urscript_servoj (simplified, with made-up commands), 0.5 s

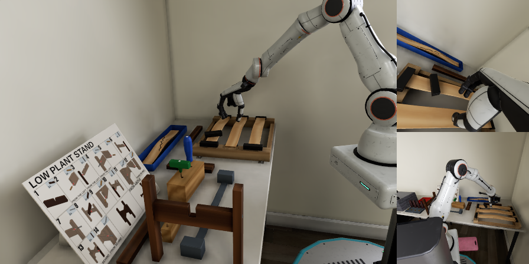R joints 59 27 102 29 14 -48, 448 -560 133, 0 -8 -100, 71 -71 6, 56, tips 22 28 177, 33 105 178, 9 106 178, -14 57 94, -31 56 84. Torso joints 473. Camera 761 832 614, -10 -93 -36, -99 12 -5
servoj([1.0265, 0.4772, 1.7884, 0.5030, 0.2432, -0.8322])
rq_move(149)
set_thumb([0.022, 0.028, 0.177])
set_index([0.033, 0.105, 0.178])
set_middle([0.009, 0.106, 0.178])
set_ring([-0.014, 0.057, 0.094])
set_little([-0.031, 0.056, 0.084])
set_torso([0.473])

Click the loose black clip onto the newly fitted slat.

servoj([0.9499, 0.4615, 1.8115, -0.3062, 0.1740, 0.1732])
set_little([-0.030, 0.055, 0.084])
